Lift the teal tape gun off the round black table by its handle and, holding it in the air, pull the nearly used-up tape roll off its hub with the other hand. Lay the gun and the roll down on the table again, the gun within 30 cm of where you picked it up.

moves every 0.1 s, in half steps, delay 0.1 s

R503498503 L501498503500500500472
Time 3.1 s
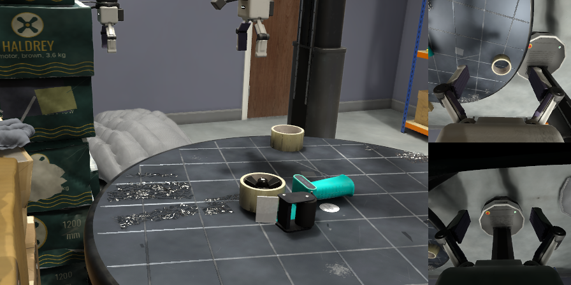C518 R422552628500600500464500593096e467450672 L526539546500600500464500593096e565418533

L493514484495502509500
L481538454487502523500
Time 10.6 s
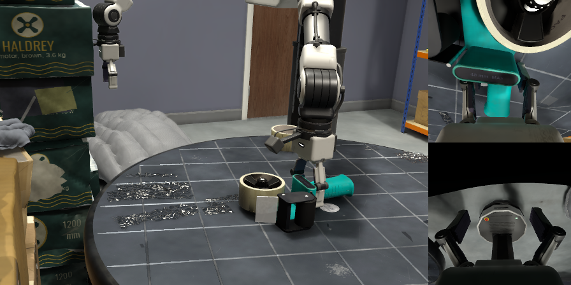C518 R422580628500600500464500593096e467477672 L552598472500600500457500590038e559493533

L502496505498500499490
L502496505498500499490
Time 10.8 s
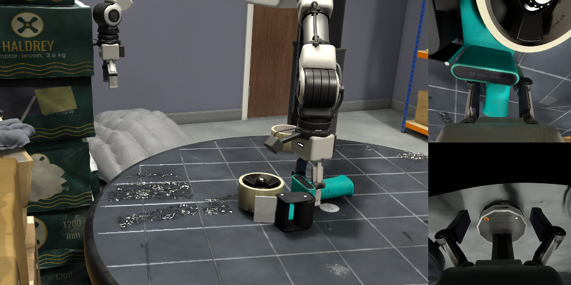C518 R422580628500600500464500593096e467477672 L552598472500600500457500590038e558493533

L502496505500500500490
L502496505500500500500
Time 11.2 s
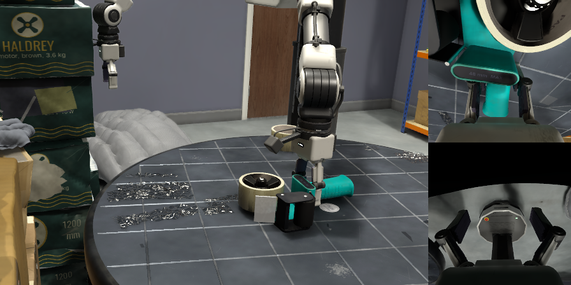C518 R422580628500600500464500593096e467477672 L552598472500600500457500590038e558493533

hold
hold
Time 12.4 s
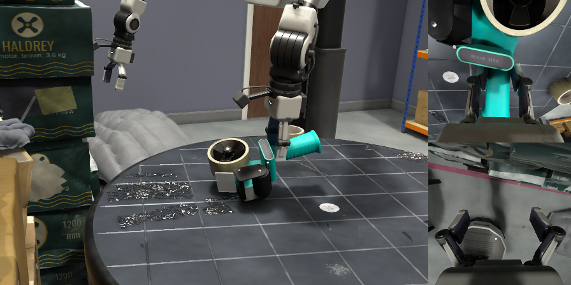C518 R421585651474596487441495581096e464462676 L535581498496599513476486596039e563463530

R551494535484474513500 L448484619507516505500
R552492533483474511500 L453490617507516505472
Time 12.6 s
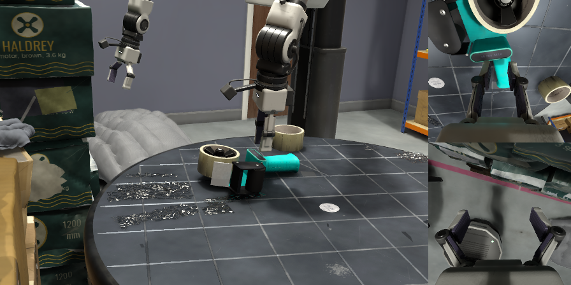C518 R426585654471594480435496576096e464459677 L529580508495599515481484597028e562460530

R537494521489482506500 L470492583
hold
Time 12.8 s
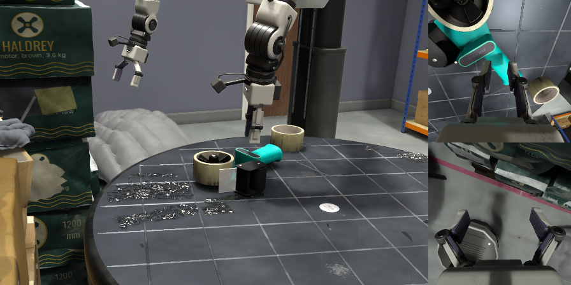C518 R430584656470592473430498571096e463458678 L525580517495599516486483598013e559457531

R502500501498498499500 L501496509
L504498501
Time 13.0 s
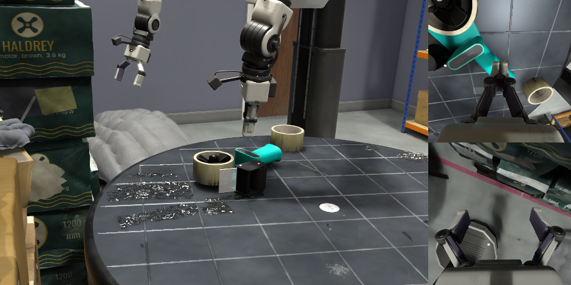C518 R430584656471592472429498570096e463458678 L525579518495598517486482597000e560457531

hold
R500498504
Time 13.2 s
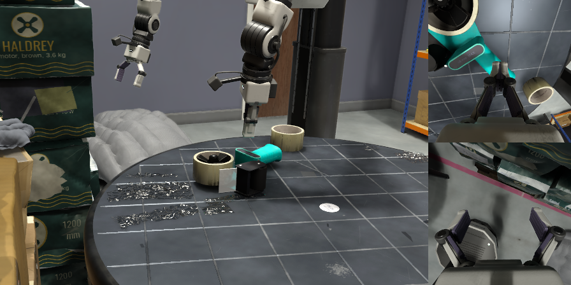C518 R430584656471592472429499570096e463458678 L525580518495598517486482597000e560457531

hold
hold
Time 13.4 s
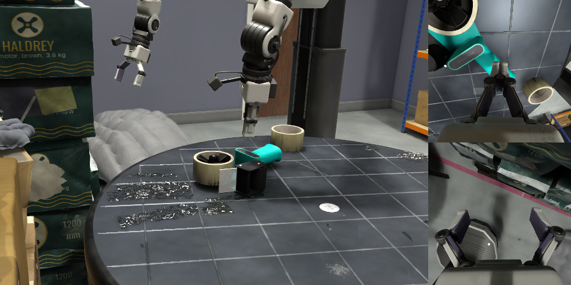C518 R430584656471592472429499570096e463458678 L525580518495598517486482597000e560457531

L502498501498492499540
L503500497494482498540
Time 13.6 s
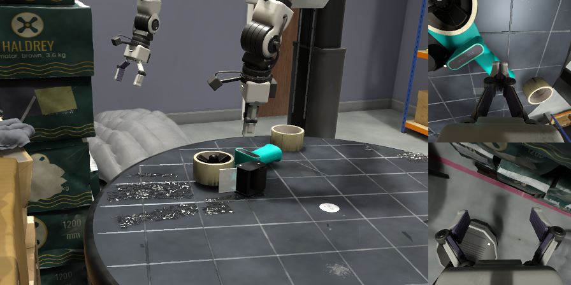C518 R430584656471592472429499570096e463458678 L525580518495598517484482597001e560457531

L504504495493470495540
L505504493491464495540
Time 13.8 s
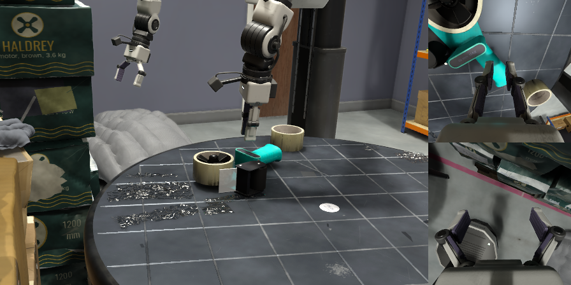C518 R430584656471592472429499570096e463458678 L525580517495599515476485596042e560457531

L504506491491460495526
L504506491491458495500
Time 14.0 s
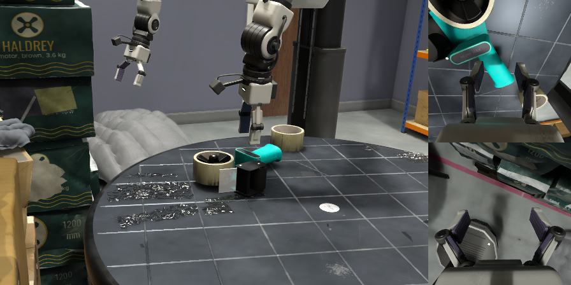C518 R430584656471592472429499570096e463458678 L525581516495599511463488592069e559457531

L505506491492458493500
L505504493490460492500
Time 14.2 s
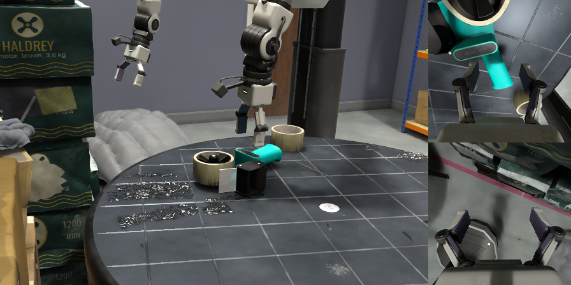C518 R430584656471592472429499570096e463458678 L525582515496600508450491586068e558458531

L505506493490460494500
L505508493490460494500
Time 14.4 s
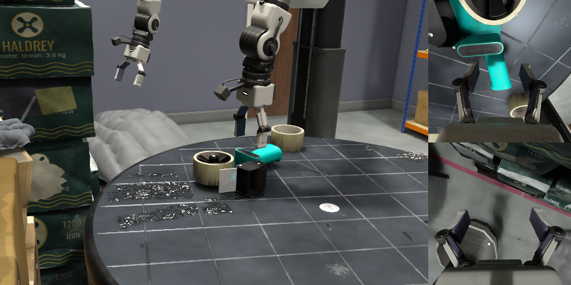C518 R430584656471592472429499570096e463458678 L525583514497600504439495579068e557458532

L505520493491464495500
L503532493493472495500
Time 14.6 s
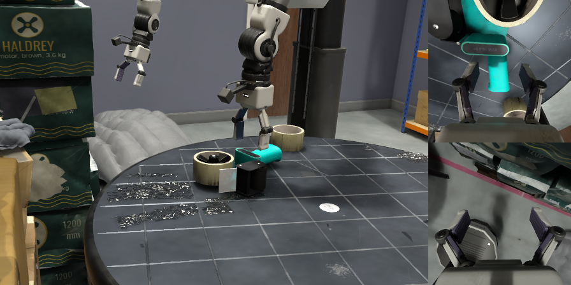C518 R430584656471592472429499570096e463458678 L526585513499600501430498571068e554459532

L502552494496484499500
L499562497
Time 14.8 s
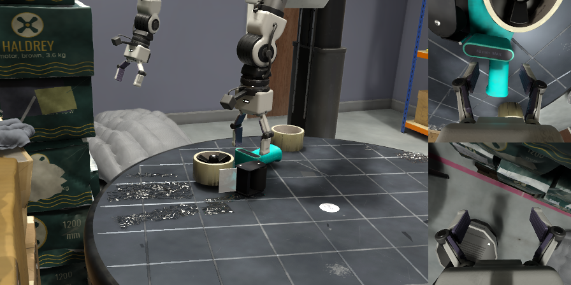C518 R430584656471592472429499570096e463458678 L526590512500600500425500566068e550463533

L495554496
L490534492
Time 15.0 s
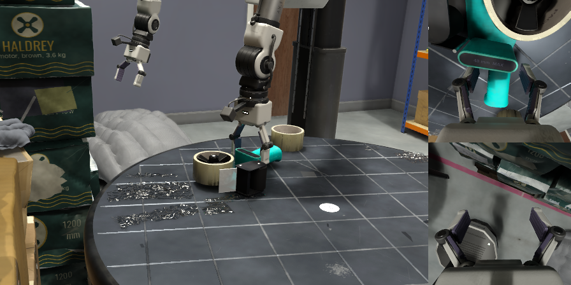C518 R430584656471592472429499570096e463458678 L525596512500600500425500566068e545468535

L491512495
hold
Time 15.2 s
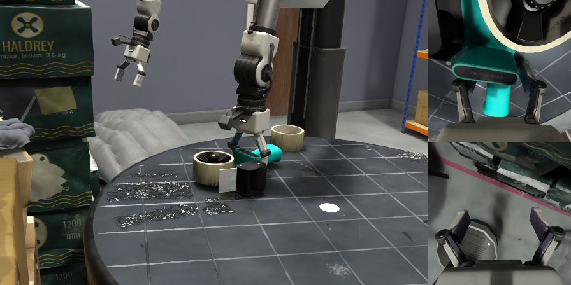C518 R430584656471592472429499570096e463458678 L524598510500600500425500566068e543471535

L501496503
hold
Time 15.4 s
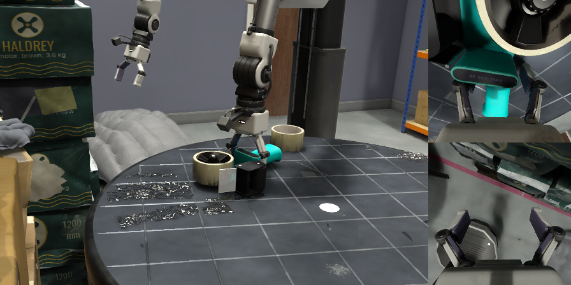C518 R430584656471592472429499570096e463458678 L524598510500600500425500566068e542471536

hold
L503496503500500500460
L503496503500500500460
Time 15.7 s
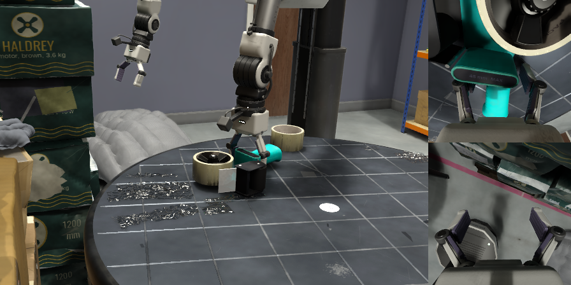C518 R430584656471592472429499570096e463458678 L524598510500600500425500566068e542471536

L501496503500500500460
L501496503500500500460
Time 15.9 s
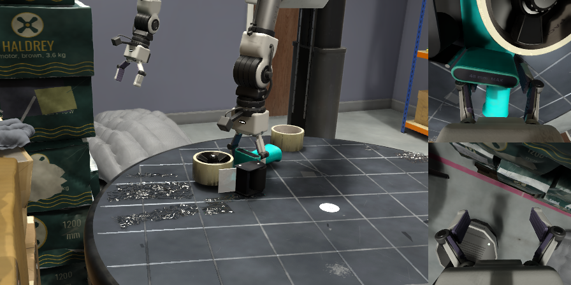C518 R430584656471592472429499570096e463458678 L524598510500600500425500566042e543471535

L501496503500500500490
L501496503498500499490
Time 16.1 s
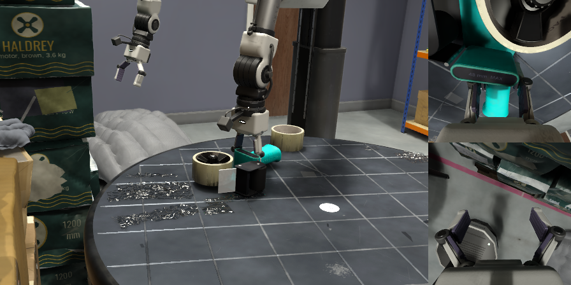C518 R430584656471592472429499570096e463458678 L524598510500600500425500566038e543471535

L501496503498500499490
hold
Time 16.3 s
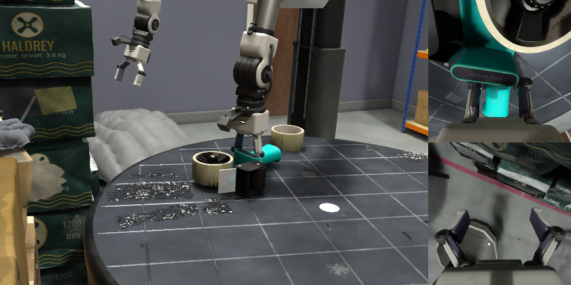C518 R430584656471592472429499570096e463458678 L524598510500600500425500566038e542471536

hold
hold
hold
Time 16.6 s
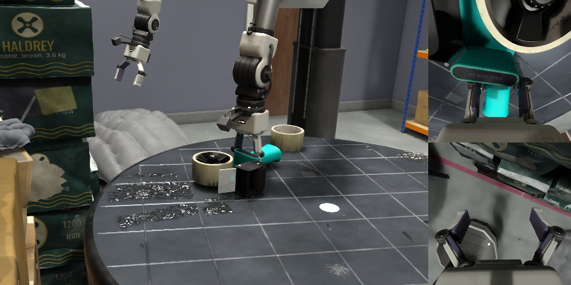C518 R430584656471592472429499570096e463458678 L524598510500600500425500566038e542471536

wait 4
R508498514495492502500 L499474504501506503500
R514496525490484505500 L495452509502514505500
R524494533485480505500 L484434526505522508500
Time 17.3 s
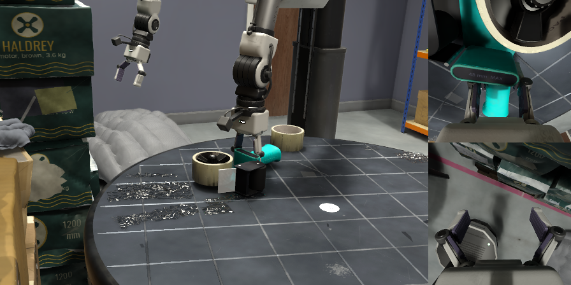C518 R431584657471591470427499568096e461457680 L524596510499600501426499568038e545467535

R528492532486478503500 L473432547505526508500
R533492532486478503500 L464442570508528507500
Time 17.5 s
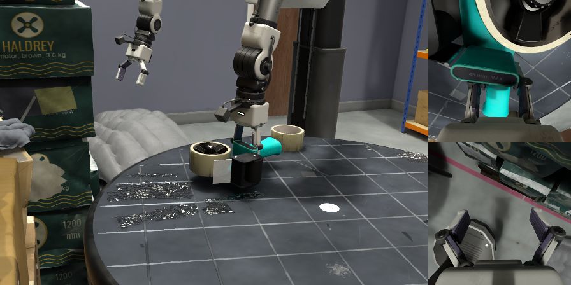C518 R433584660472589464422501563096e459457683 L522590513497600503432496573038e548462534

R533492530486476503500 L460452587508530507500
R539492528484476502500 L460464603508530507500
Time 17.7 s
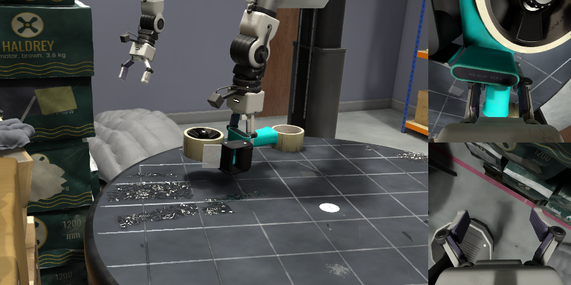C518 R436583663474587458418503557096e456457687 L518585519495600506439493579038e547458535

R543492527484474502500 L462470610507530509500
R547490527484474502500 L468476616507528509500
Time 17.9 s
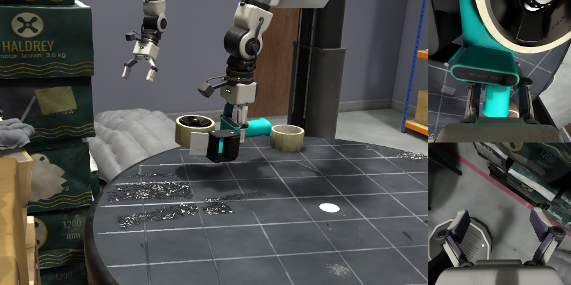C518 R439582666477584452414505550096e453458691 L514583529494599508448490585038e544454537

R548490525484474502500 L472480616507528509500
R547490522482476502500 L477486620505526508500
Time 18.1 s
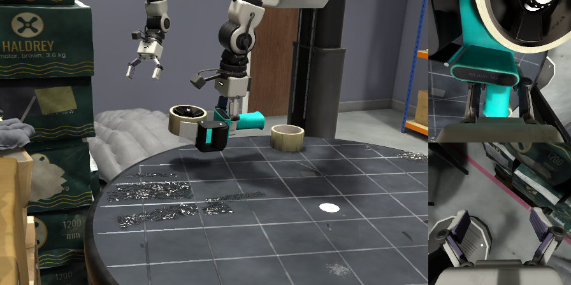C518 R444581668481582446409506542096e451459695 L510581539492599511456486589038e539452539

R548490521482476502500 L480492623505526508500
R547490518481476504500 L482496624505526508500
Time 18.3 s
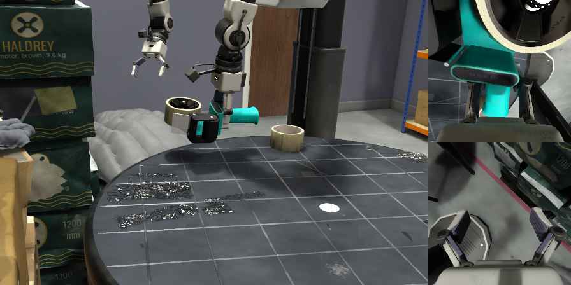C518 R448580670485578440406508534096e449460700 L507580550490599513465484592038e532450543

R545492515481474505500 L487500623505528510500
R542494512481476505500 L492504621505528510500
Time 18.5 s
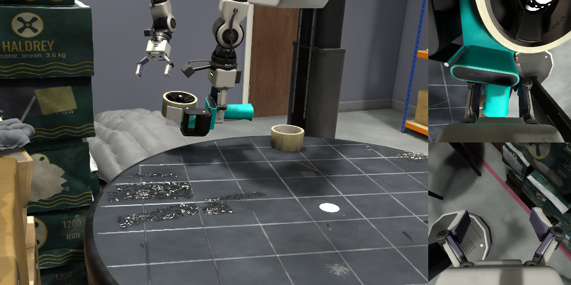C518 R453580672489575434404508526096e447462704 L504581561489598516474482595038e524450549

R539494509481476505500 L494510620505526510500
R536496506481476505500 L492516619505526510500
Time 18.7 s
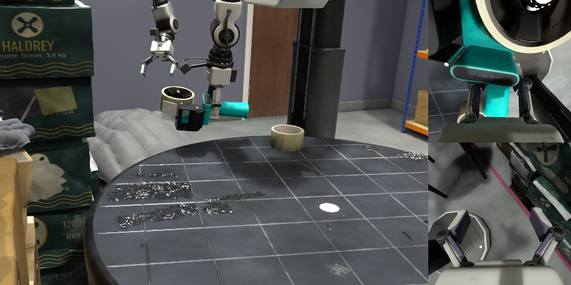C518 R456579673493570429402508518096e445465707 L503582572488598518483480597038e515451556

R533500502481476505500 L489522618506528513500
R529502498481476505500 L486528619508530514500
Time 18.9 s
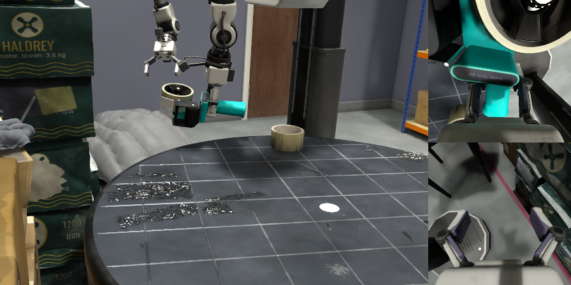C518 R460579673497566425401507510096e444468710 L501583583487597520492479597038e506453565

R527504496483476506500 L484532618509532514500
R523504490482476508500 L482534619511532515500
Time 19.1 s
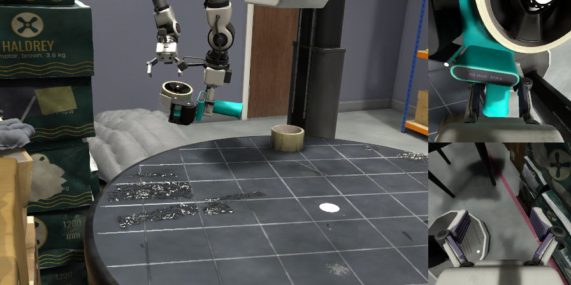C518 R462579673502561421400505501096e444470711 L499586594485596523503477597038e499458575

R523508485482476508500 L479536621512532513500
R518508481484476509500 L479536621514530514500
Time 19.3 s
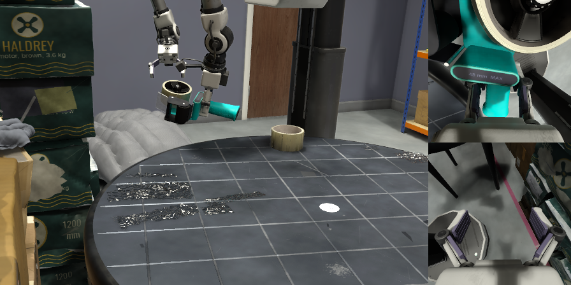C518 R464580671507556418400502493096e444474712 L497590605484595528514474596038e492462586

R517510479484478507500 L480534619514530514500
R513510477487480506500 L480532612512528513500
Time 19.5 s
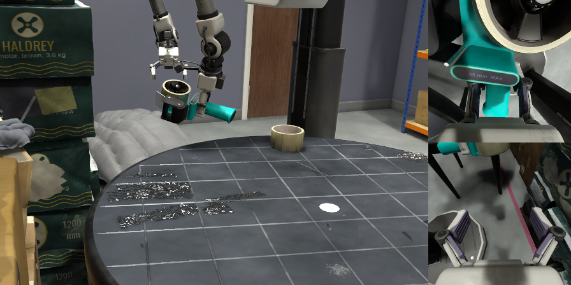C518 R466581670512552416401499485096e444476711 L495594616484593533525471593038e488467597

R512512475488482504500 L481530604510526513500
R509508478490486503500 L482524590509520510500
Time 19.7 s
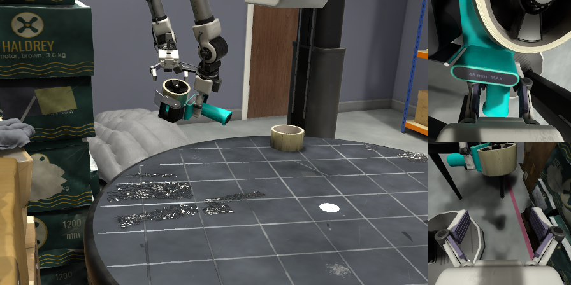C518 R467582667517549414402497479096e445479709 L492597626484591538534469589038e486471607

R506508483493490502500 L486520570506514507500
R504502491496494500500 L492512542503508503500
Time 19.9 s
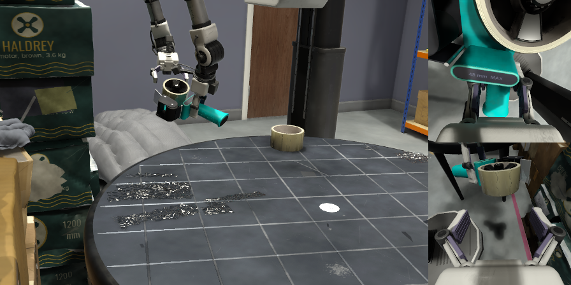C518 R468583665521546414403496474096e445481708 L490599635484590541541468586038e485474613

hold
L500498504
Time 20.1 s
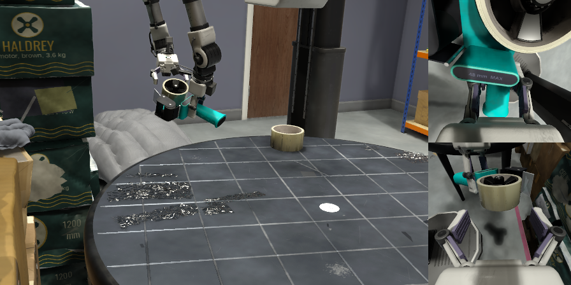C518 R468584664522545414404495473096e445481708 L490600638485589542543468584038e485475616

L502496501501500503500
hold
